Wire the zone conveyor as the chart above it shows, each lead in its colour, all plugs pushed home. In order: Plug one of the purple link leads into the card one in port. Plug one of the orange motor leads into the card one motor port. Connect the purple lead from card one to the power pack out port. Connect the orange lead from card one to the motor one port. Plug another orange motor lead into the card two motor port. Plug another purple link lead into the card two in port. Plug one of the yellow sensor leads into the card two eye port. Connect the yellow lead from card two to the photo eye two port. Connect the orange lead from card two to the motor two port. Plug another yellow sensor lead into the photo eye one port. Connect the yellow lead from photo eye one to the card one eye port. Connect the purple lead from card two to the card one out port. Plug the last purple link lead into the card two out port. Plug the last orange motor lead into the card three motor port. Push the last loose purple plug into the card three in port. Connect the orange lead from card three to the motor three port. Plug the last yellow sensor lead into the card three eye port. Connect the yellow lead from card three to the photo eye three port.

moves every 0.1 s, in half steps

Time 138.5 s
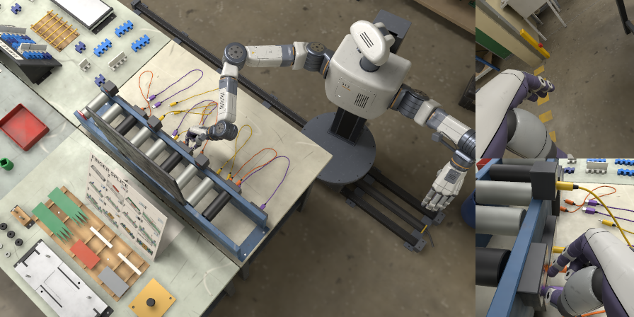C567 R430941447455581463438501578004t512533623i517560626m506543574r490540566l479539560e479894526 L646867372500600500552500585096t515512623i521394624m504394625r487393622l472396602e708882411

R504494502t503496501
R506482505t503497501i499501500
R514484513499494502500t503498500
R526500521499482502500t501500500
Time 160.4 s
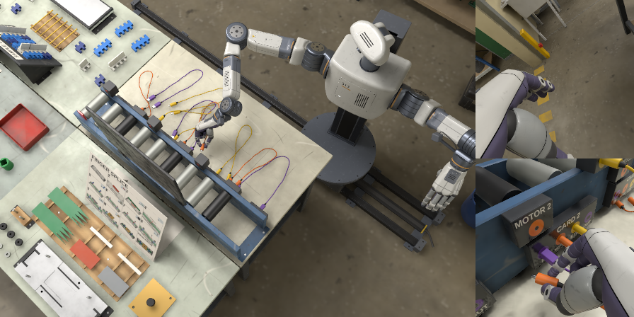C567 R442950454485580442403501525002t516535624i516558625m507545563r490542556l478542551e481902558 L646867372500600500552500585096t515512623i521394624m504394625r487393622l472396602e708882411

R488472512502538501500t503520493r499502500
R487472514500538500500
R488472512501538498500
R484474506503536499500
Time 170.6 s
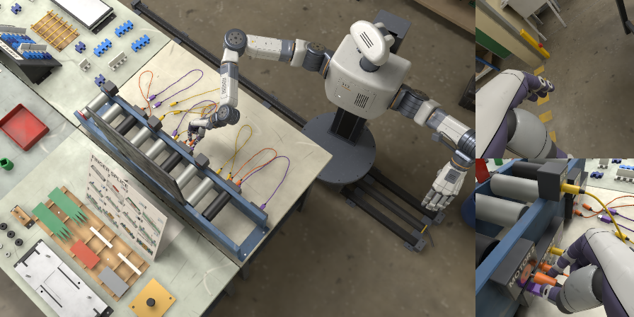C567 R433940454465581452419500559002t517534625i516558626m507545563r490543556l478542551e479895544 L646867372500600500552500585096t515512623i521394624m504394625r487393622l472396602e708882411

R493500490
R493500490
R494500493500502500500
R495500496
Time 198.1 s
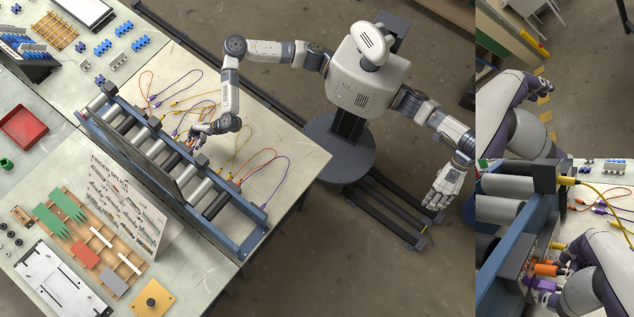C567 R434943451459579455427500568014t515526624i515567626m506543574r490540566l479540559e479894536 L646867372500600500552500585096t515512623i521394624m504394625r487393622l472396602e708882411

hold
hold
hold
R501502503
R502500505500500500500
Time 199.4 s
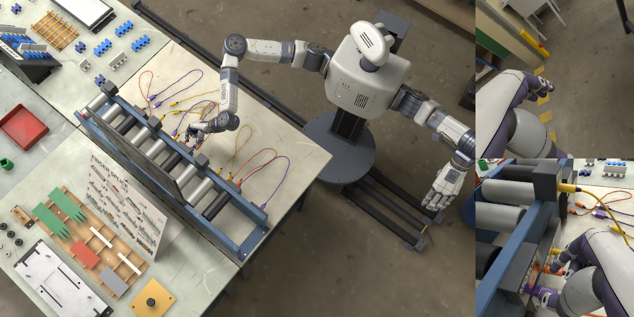C567 R431941452459579455427500568014t515526624i515567626m506543575r490540566l479540559e479894537 L646867372500600500552500585096t515512623i521394624m504394625r487393622l472396602e708882411

hold
hold
hold
hold
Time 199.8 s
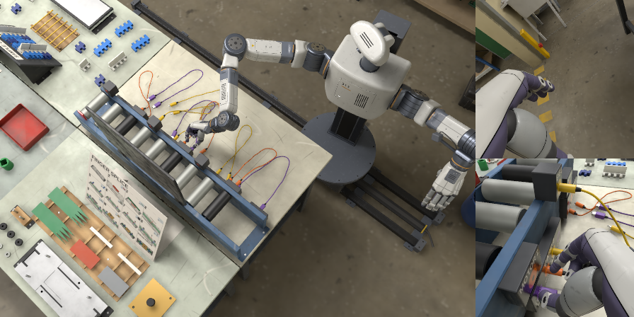C567 R431941452459579455427500568014t515526624i515567626m506543574r490540566l479540559e479894537 L646867372500600500552500585096t515512623i521394624m504394625r487393622l472396602e708882411

Rt500497500i500503500
hold
hold
R500498500
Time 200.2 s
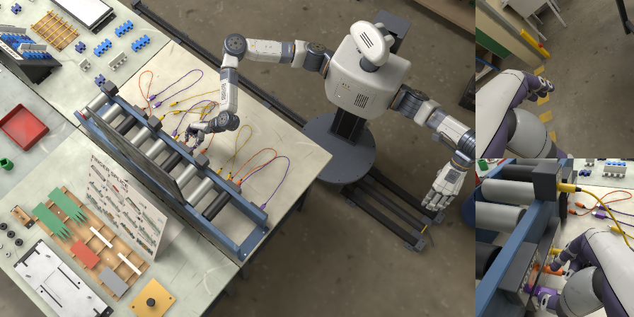C567 R431941452459579455427500568018t515524624i516570626m506543574r490540566l479540559e479894537 L646867372500600500552500585096t515512623i521394624m504394625r487393622l472396602e708882411

R503488504
R509482509
R526494515500508500500
R542516518500518500500
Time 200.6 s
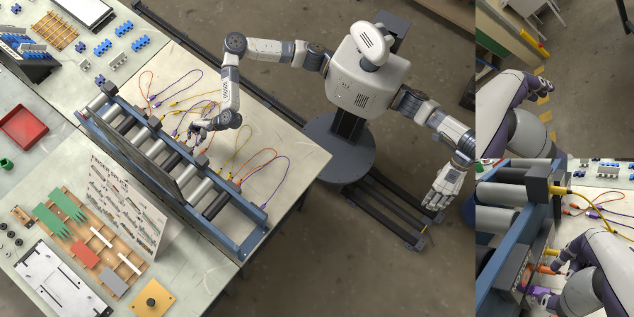C567 R435939454457579457429500571018t515523624i516570626m506543574r490540566l479540559e479893539 L646867372500600500552500585096t515512623i521394624m504394625r487393622l472396602e708882411

R547550513500524500500
R543578507500524500500
R530588503500518500500
R516582499501512498500e498518466
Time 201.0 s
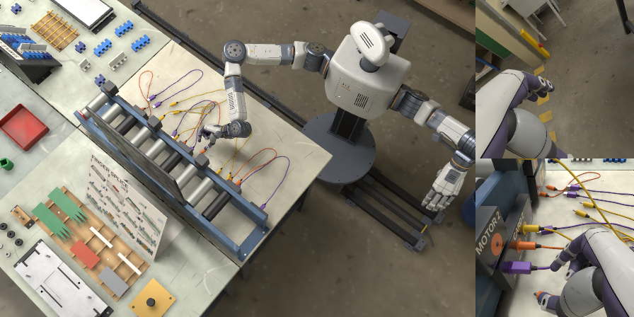C567 R443955456451579464441500581018t515523624i516570626m506543574r490540566l479540559e479897532 L646867371500600500552500585096t515512623i521394624m504394625r487393622l472396602e708882411

R507560499501508498500
R504538500
R500516500
hold
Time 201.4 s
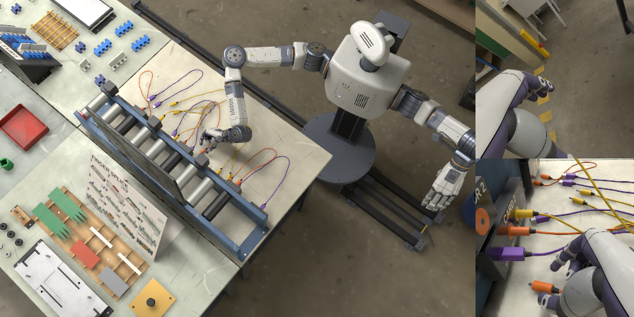C567 R443962456450579465443501582018t515523624i516570626m506543574r490540566l479540559e478899529 L646867372500600500552500585096t515512623i521394624m504394625r487393622l472396602e708882411

R500500500
hold
R501502498
R495516496502500501500
R493530492
R494530493
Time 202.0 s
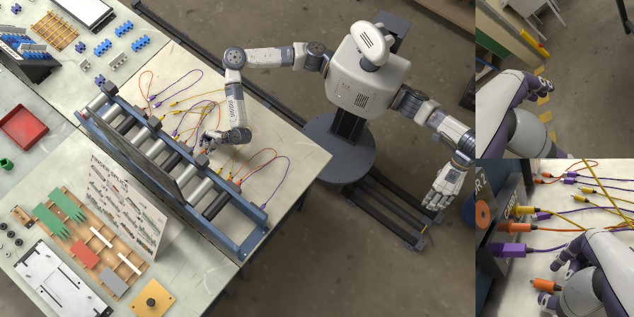C567 R443964455450580465443500582018t515523624i516570626m506543574r490540566l479540559e478901527 L646867372500600500552500585096t515512623i521394624m504394625r487393622l472396602e708882411

R497522496500498500500
R500510500
hold
Ri499500500
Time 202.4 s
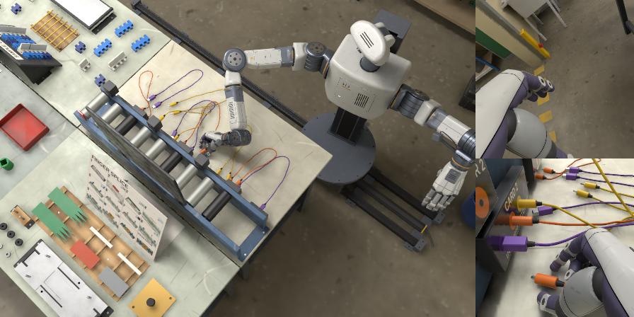C567 R442968454450579465442500582018t516524624i516570626m506543574r490540566l479540559e478902526 L647867372500600500552500585096t515512623i521394624m504394625r487393622l472396602e708882411

Rt498499500
Rt498505500i499495500
R500504500t499505500
R500502500500500500500t499505500i500494500
Rt499505500i500493500
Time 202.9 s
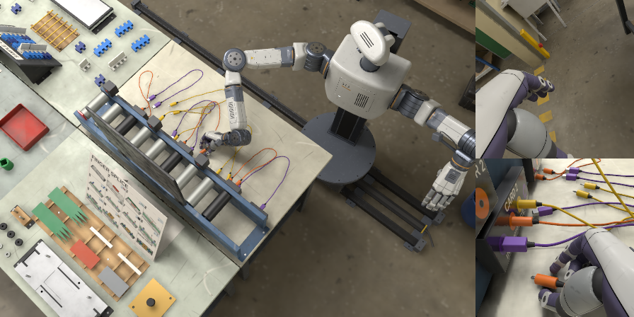C567 R442967454450579465442500582012t516528624i515566626m506543574r490540566l479540559e478902526 L646867372500600500552500585096t515512623i521394624m504394625r487393622l472396602e708882411

Rt499504500i500493500
R500504500t499505500i500493500
Rt499505500i501492500
Rt499505500i501492500
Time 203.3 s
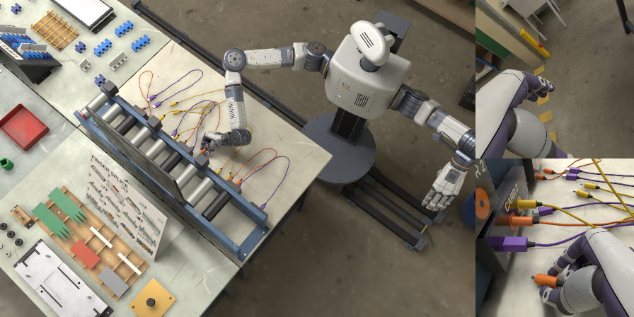C567 R442967454450579465442500582004t516532625i515559627m506543574r490540566l479540559e478902526 L647867372500600500552500585096t515512623i521394624m504394625r487393622l472396602e708882411

Rt500503499i501494498
Rt500508497i502491496m500501498r500500498l500500499
Rt500512496i502487495m500500497r500500497l500500497
Ri502488495m500500497
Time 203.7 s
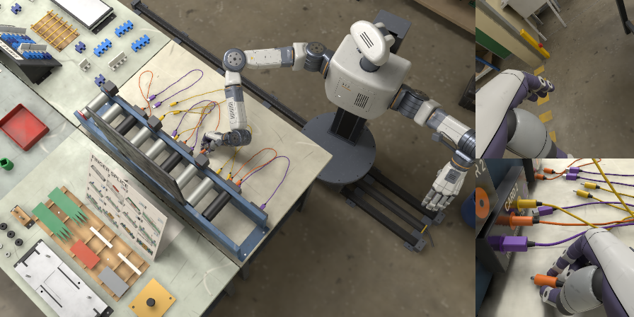C567 R442967454450579465442500582003t516532625i516557626m506544572r490540564l479540558e478902526 L646867372500600500552500585096t515512623i521394624m504394625r487393622l472396602e708882411

Rm500500497r500500497l501500498
Rm500500497r500500497l501501498
Rm500500497l501501498
Rt500515495i502486495m500500497r500500497l500500498
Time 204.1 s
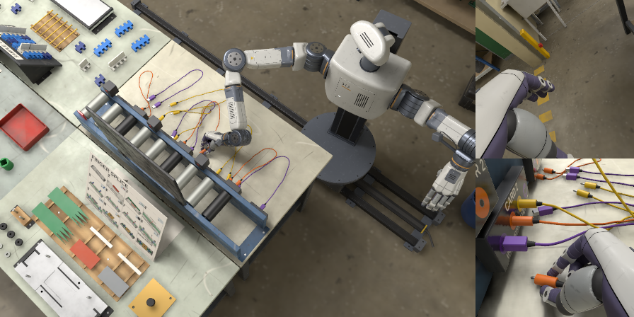C567 R442967454450579465442500582003t516532625i516557625m506544568r490540561l479540555e478902526 L646867372500600500552500585096t515512623i521394624m504394625r487393622l472396602e708882411

R500504500t501521492i503480492m500500497l500500498
R500506500t502522492m500500497r500501497l500500498
Rt501521492i504478491m500500497l500501498
Rr500501498
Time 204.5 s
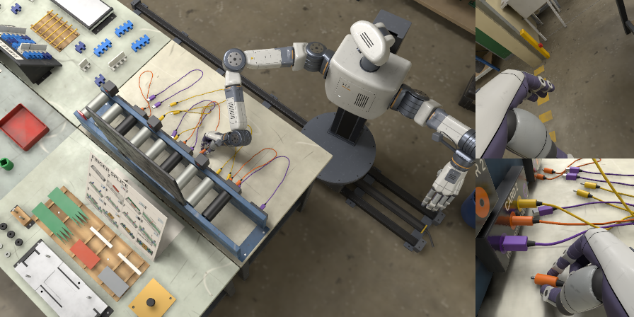C567 R443968454450579465442500582002t516534624i516557626m506544565r490541558l479541552e478902526 L647867372500600500552500585096t515512623i521394624m504394625r487393622l472396602e708882411

R500504500500500500500
R500502500m500501499r500501499l500501499
R500500500
R500494500
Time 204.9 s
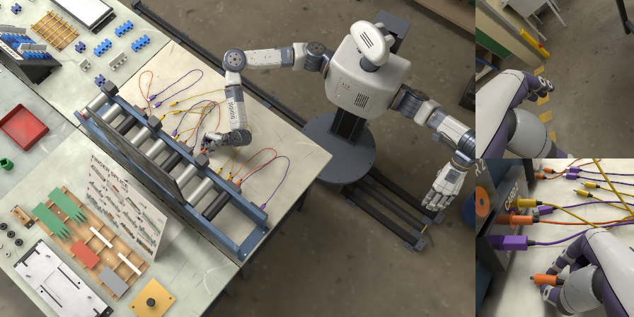C567 R443968454450579465442500582002t516534624i517558626m506545563r490542557l478542551e478902526 L646867372500600500552500585096t515512623i521394624m504394625r487393622l472396602e708882411

R500482500t500514496i501483494r499501499
R499466502t501508498i500489496m500500499
R499440502
R497414501500498500500t502510497
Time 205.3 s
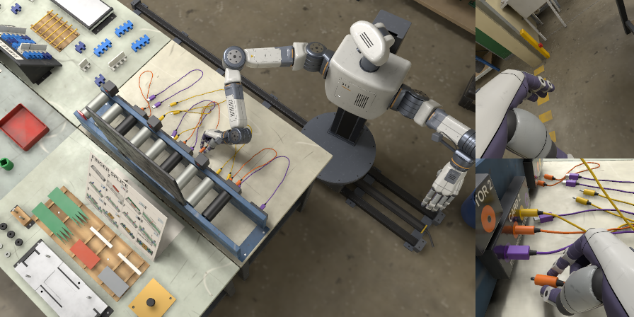C567 R442960454450579465442500581003t516533624i516557626m507545562r490543556l478542551e478899528 L646867372500600500552500585096t515512623i521394624m504394625r487393622l472396602e708882411

R494398504500494500500
R489398510501488498500e504464537
R474432514503478499500
R464470512503472499500
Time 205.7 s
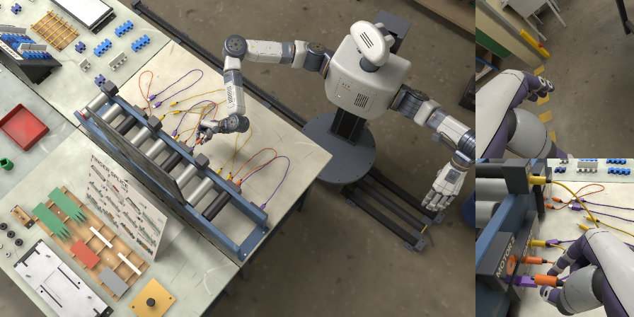C567 R440941456454580461435500576003t516533624i516558626m507545562r489543556l478542551e479893537 L647867372500600500552500585096t515512623i521394624m504394625r487393622l472396602e708882411

R464494501501480498500t501511497i502488496
R471498486500490500500t501510497i502489496
R485500484
R497500492
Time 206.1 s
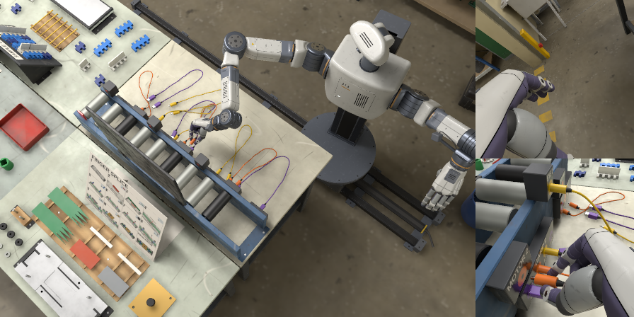C567 R434940454459580457427499569003t516533624i516557626m507545562r489543556l478542551e479894539 L646867372500600500552500585096t515512623i521394624m504394625r487393622l472396602e708882411

hold
hold
hold
hold
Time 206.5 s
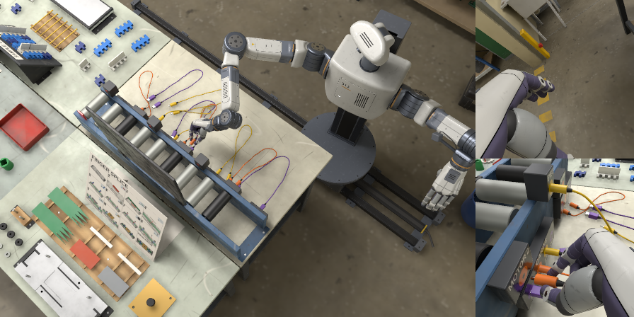C567 R434940454459580457427499569003t516533624i516557626m507545562r489543556l478542551e479894539 L646867372500600500552500585096t515512623i521394624m504394625r487393622l472396602e708882411

hold
R499500497500504500500
R496500494500506500500
R493500490
